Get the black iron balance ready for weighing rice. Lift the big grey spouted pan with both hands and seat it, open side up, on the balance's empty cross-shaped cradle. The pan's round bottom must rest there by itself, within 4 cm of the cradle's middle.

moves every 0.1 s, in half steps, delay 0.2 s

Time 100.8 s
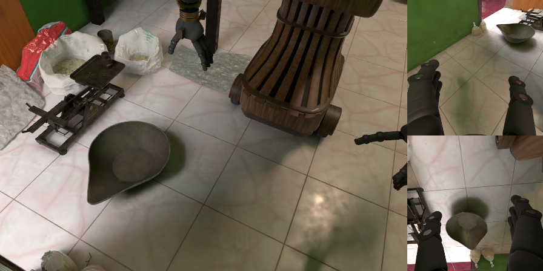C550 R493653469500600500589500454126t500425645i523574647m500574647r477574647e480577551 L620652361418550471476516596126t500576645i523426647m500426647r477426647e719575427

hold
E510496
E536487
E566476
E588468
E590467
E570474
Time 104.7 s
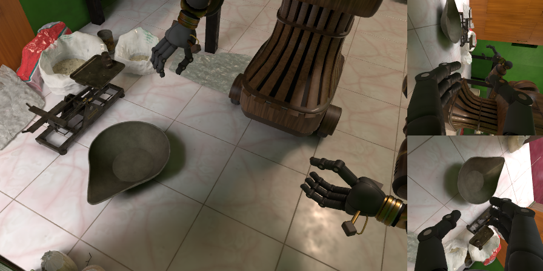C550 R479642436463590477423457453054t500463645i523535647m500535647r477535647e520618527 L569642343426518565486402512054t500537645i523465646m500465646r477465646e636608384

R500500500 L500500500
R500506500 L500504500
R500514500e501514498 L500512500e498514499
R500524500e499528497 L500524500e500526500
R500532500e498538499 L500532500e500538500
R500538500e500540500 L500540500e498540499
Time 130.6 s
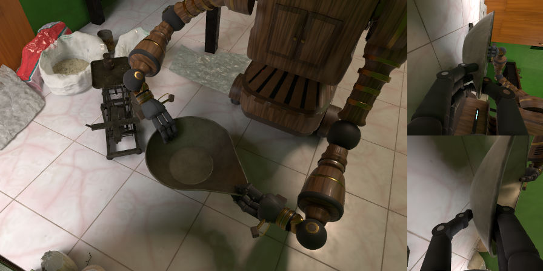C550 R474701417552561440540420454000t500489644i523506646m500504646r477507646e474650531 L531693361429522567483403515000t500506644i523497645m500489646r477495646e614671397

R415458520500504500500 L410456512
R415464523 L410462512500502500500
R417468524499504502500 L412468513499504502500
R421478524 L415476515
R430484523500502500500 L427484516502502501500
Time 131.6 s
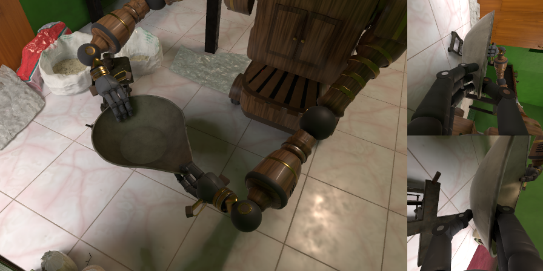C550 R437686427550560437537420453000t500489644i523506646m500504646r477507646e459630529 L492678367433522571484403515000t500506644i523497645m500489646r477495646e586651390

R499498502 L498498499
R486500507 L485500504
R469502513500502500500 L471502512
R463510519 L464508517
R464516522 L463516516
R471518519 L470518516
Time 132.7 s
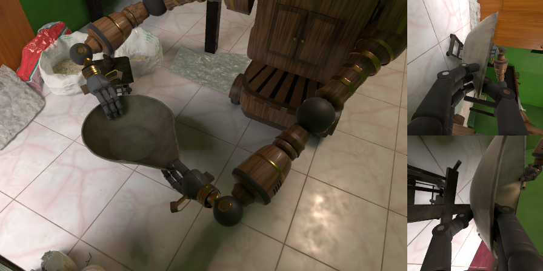C550 R427689432549560436537420453000t500490643i523505646m500504646r477508646e460634526 L481682372433522571484403516000t500506644i523498644m500490646r477494646e579638386

Lt500475484m500516493r500516492
L500502500t500487493i500504498m500508497r500508496
Lt500501500i500499500m500500501r500499500
Lt500502500i500498500m500498500r500498500
Rt500527484m500480489r500481490 Lt500502500i500496500m500497500r500497500
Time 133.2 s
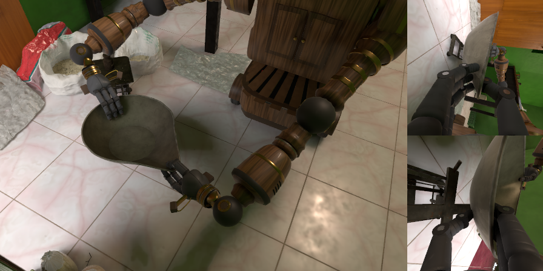C550 R427689432549560436537420453000t500490644i523505646m500505646r477508646e460634526 L481683372433523571484403516000t500507644i523498644m500490646r477494646e579637385

Lt500503500i500495501m500496500r500496500
Lt500509500i500488501m500491500r500490500
Lt500520500i500480502m500484500r500483500
Lt500531499i500475502m500478500r500475500
Lt500524500i500477501m500480500r500478500
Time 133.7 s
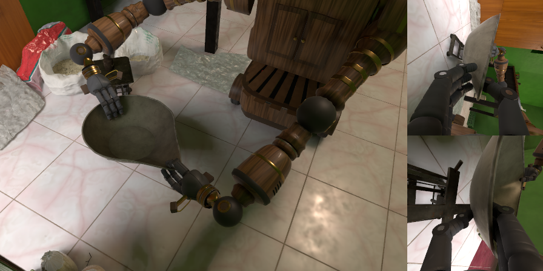C550 R427690433548560436538420453000t500490644i523505646m500504646r477509646e460634526 L481683372433522571484402516010t500512644i523493645m500485646r477489646e579636385

Lt500515500i500483500m500489500
Lt500505500
hold
L504496498
L508492491
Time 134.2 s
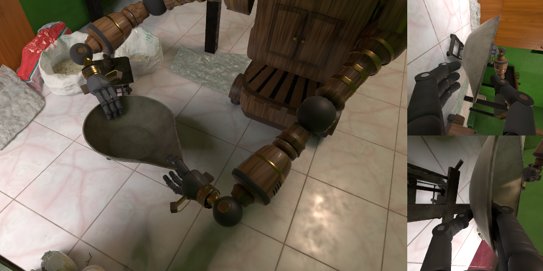C550 R427690433548560436538420453000t500490644i523504646m500504646r477509646e460634526 L481683372433522571484402516059t500539645i523464646m500463647r477463646e579636385

R494502508 L518484483
R484502520t500526484i500487493r500479489 L530472477
R472500534 L538462475
R465498542501500498500 L546448475
R459498547 L552442477
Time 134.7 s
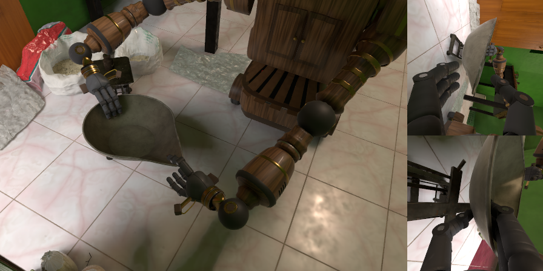C550 R425690434549560437538420453000t500490644i523504645m500504646r477510647e460633526 L485679369433522571484403516059t500539645i523462646m500463647r477462646e582644387

R455498549 L553442478
R455496549 L554446481
R457496550 L552452484
R461506544 L544458488
R468520534 L537466491
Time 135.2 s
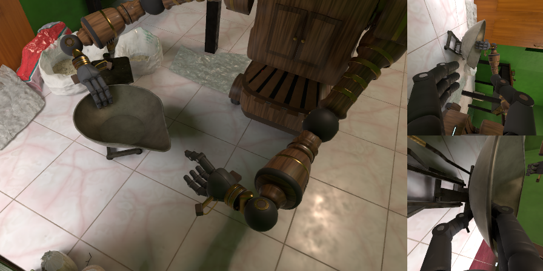C550 R414690447549560437538420453000t500489644i523504645m500504646r477510647e458632524 L499664362433523570484403516059t500539645i523462646m500463647r477462646e590654390

R478522522501498498500 L523478494
R486514514 L509490497
R493506507
hold
L500500500
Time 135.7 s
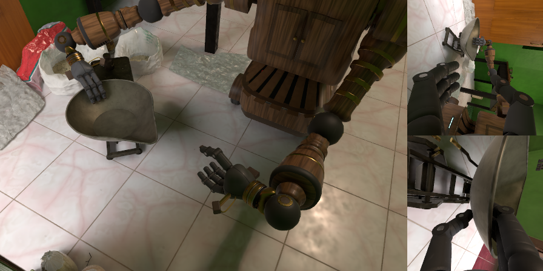C550 R406693456550560437537420453000t500489644i523505646m500504646r477508646e457635515 L507657360433522571484403516059t500539645i523462646m500463647r477462646e594656390

hold
Rt500525486i500486493m500481490r500482491
R500504500t500513494i500493497m500490496r500491496
Rt500499500i500500501m500500501r500501500
Rt500498500i500501500m500501500r500501500
R500504500t500497500i500502500m500502500r500502500
Rt500496500i500503499m500503499r500503499
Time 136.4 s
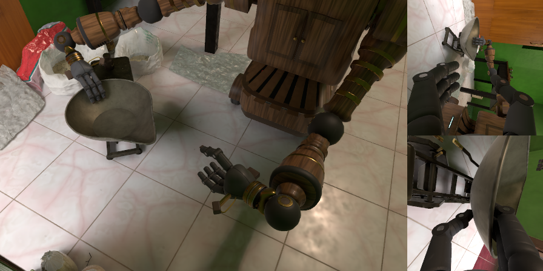C550 R406693456550560438538420453000t500489644i523506646m500505647r477509647e457635515 L507657360433522571485402516059t500539645i523462646m500463647r477462646e594656390

Rt500490500i500512499m500513499r500509499
Rt500482501i500520499m500522498r500520499
Rt500477501i500522500m500526499r500523500
Rt500483501i500518501m500519500
Rm500510501
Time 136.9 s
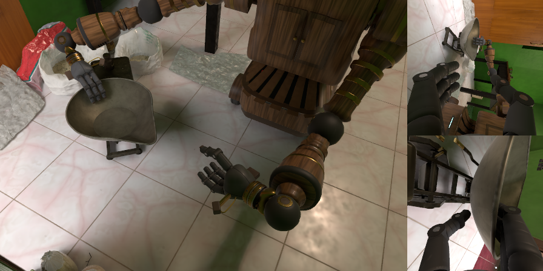C550 R406694456550560438538420453020t500480644i523517646m500517646r477518646e457636515 L507657360433522571484402516059t500539645i523462646m500463647r477462646e594656390

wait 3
Ri500501500
hold
hold
R498494503
R493486507
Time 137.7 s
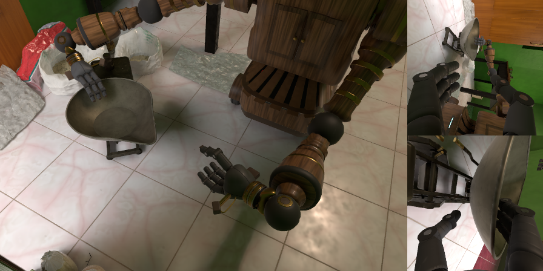C550 R406694456550560437538420453055t500463645i523535647m500536647r477536646e457636515 L507657360433522571484402516059t500539645i523462646m500463647r477462646e594656390

R487470516
R481452525
R473434533
R470422538
R470418538
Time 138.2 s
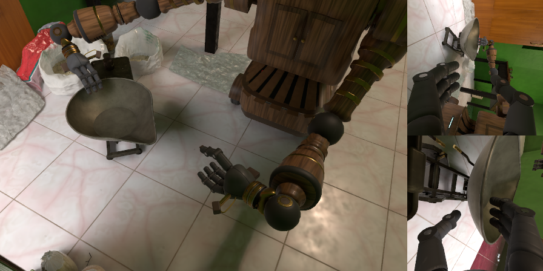C550 R402686461550560438538420453055t500463645i523535647m500536647r477536646e455632516 L507657360433522571484402516059t500539645i523462646m500463647r477462646e594656390

R473418533
R478424526
R482430524
R490452515
R496478507
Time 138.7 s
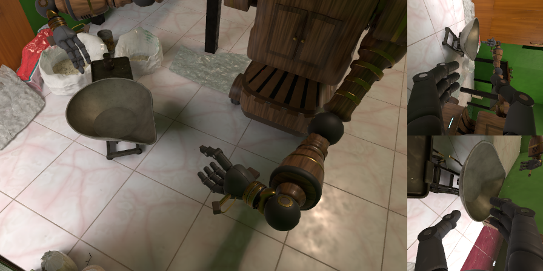C550 R395664469550560437538420453055t500463645i523535647m500536647r477536646e451621517 L507657360433522571484402516059t500539645i523462646m500463647r477462646e594656390

hold
hold
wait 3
R501500498
hold
hold
